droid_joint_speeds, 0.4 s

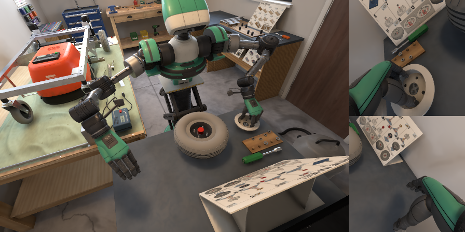R joints 76 65 -44 74 89 -78 -25, 584 -436 194, 0 0 -100, 89 46 0, 95, tips 15 -8 124, 21 102 126, 4 102 125, -12 103 122, -27 100 104. L joints 92 67 -101 127 41 -65 75, 475 196 26, 1 0 -100, -100 -2 -1, 46, tips 17 -1 127, 17 -81 129, 7 -44 75, -10 -40 66, -22 -39 60. Torso joints 232. Base. Camera 939 -349 690, -70 20 -69, 34 94 -7

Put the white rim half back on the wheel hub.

[0.00, 0.00, 0.00, 0.00, 0.00, 0.00, 0.00, 0.01, 0.000, 0.000, 0.000, 0.000, 0.000, 0.000, 0.000, 0.000, 0.000, 0.000, 0.000, 0.000, 0.000, 0.000, 0.000, -0.01, -0.13, 0.03, -0.05, 0.00, -0.05, 0.05, 0.00, -0.003, -0.003, 0.000, 0.000, 0.000, 0.000, 0.000, 0.000, 0.000, 0.000, 0.000, 0.000, 0.000, 0.000, 0.000, 0.000, 0.000, 0.000, 0.000]
